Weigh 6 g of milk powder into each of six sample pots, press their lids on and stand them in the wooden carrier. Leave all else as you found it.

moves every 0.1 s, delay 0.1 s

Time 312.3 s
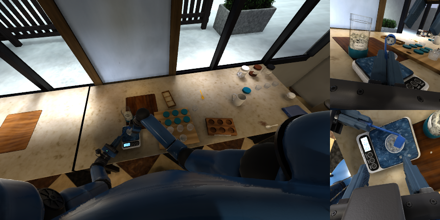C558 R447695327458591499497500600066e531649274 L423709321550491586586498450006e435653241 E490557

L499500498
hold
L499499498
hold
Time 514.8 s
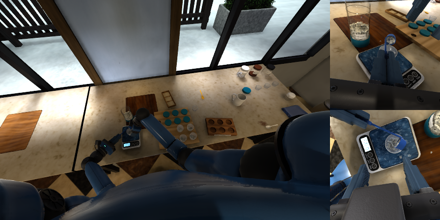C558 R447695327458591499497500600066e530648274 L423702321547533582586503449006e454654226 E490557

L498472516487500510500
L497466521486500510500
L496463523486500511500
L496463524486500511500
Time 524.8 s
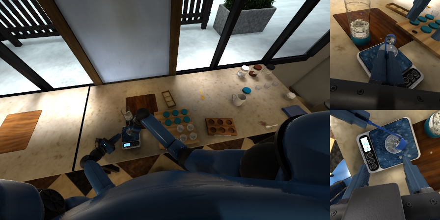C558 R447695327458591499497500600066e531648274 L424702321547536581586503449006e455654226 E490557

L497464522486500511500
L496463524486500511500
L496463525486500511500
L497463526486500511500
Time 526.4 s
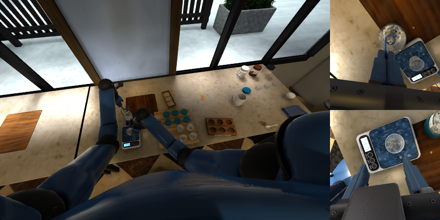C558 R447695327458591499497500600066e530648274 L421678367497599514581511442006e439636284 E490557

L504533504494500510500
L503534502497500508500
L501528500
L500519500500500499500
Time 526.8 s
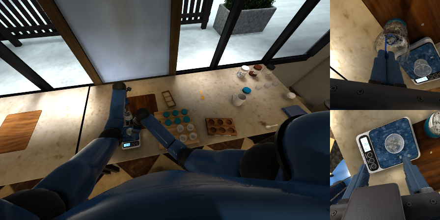C558 R447695327458591499497500600066e530648274 L423694370480598500579516441006e443632290 E490557

L500512499500499494500
L503507499500499492500
L506498500500500493500
L507487500500501494500
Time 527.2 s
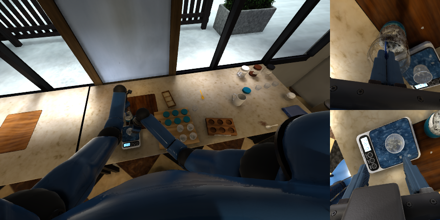C558 R447695328458591499497500600066e530648274 L423700370486599500580511441006e441631292 E490557

L502479499500500493500
L496474498501500494500
L491473496506500497500
L489477493510499500500
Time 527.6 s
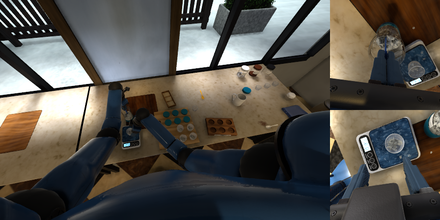C558 R447695327458591499497500600066e530648274 L424692370495600501580505441006e439632290 E490557

L492487494508499501500
L498495498
hold
hold
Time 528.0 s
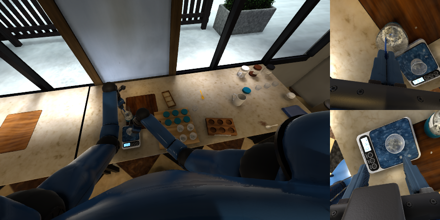C558 R447695328458591499497500600066e531648274 L421685368495599512581511442006e439637284 E490557

hold
hold
hold
hold
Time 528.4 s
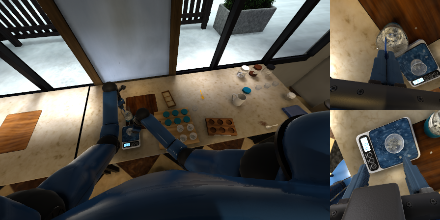C558 R447695327458591499497500600066e530648274 L421685368495599511581511442006e439637283 E490557

L496497495506500495500
L493495491512500490500
L492494489515500489500
L492495490515500489500
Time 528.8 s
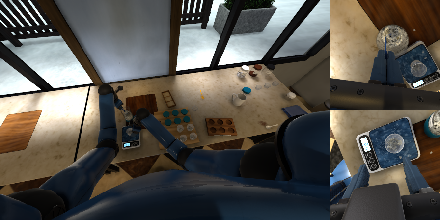C558 R447695327458591499497500600066e530648274 L420684366502598520582510443006e437640277 E490557

L492496490515500489500
L494494492513500490500
L498486497
L502476501498500501500
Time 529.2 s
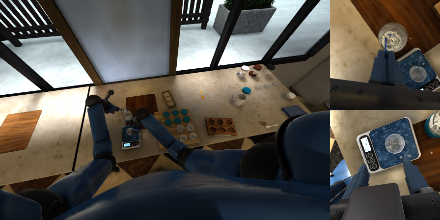C558 R447695328458591499497500600066e531648274 L417682362517590541583510446006e435647265 E490557

L505470501493500505500
L508470496491500507500
L510481482492500506500
L512495468494500504500
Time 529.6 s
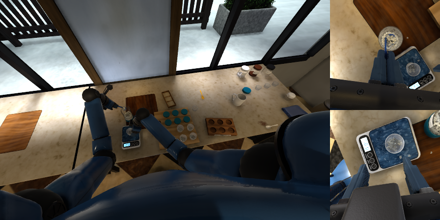C558 R447695327458591499497500600066e531648274 L418670361512593535583510445006e435644270 E490557

L512507461496500502500
L512513462498501501500
L511521466500500500500
L510529469502500499500
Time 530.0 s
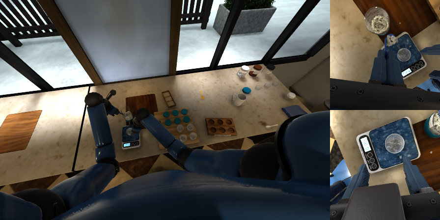C558 R447695328458591499497500600066e530648274 L424671346508595529582510444006e440649260 E490557

L509532470502500498500
L508531471503500497500
L505526476505500496500
L501520482508500494500
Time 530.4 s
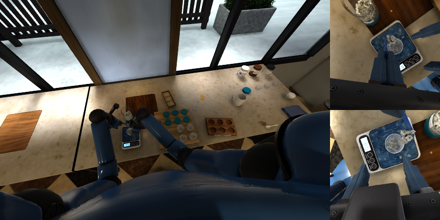C558 R447695327458591499497500600066e530648274 L428685333510594532583510444006e445654241 E490557

L498513487511500491500
L495510491514500490500
L494509493515500489500
L495510493515500489500
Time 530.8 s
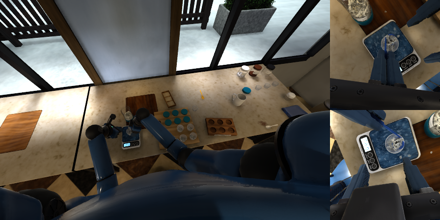C558 R447695328458591499497500600066e531648274 L428692327521586547584509446006e450654228 E490557

L495511493515500489500
L495511494514500489500
L496511494514500489500
L496512495515500489500
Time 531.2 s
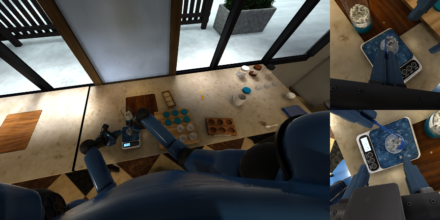C558 R447695328458591499497500600066e530648274 L425696324534568565585507448006e455654223 E490557

L497513495515500489500
L497513495514500488500
L497512496514500489500
L498512497515500489500
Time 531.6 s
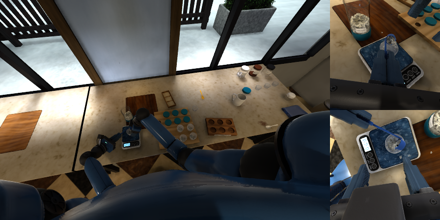C558 R447695327458591499497500600066e530648274 L424702321544545578586504449006e455654225 E490557

L498512497515500489500
L498511498514500489500
L499509499512501490500
L500507499510500492500
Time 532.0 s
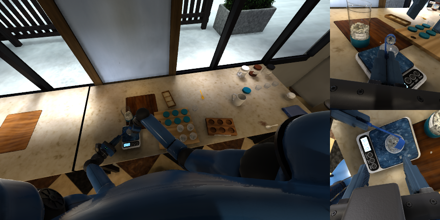C558 R447695327458591499497500600066e530648274 L423707320549521585587502450006e449654230 E490557

L500504499505500496500
hold
hold
L501500500500500500500
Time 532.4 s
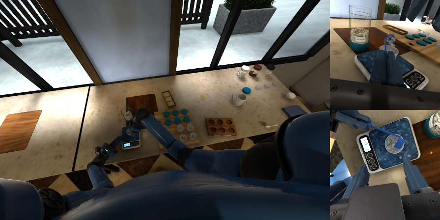C558 R447695327458591499497500600066e531648274 L423709320550506586587500450006e444654234 E490557

hold
L500500500
hold
hold
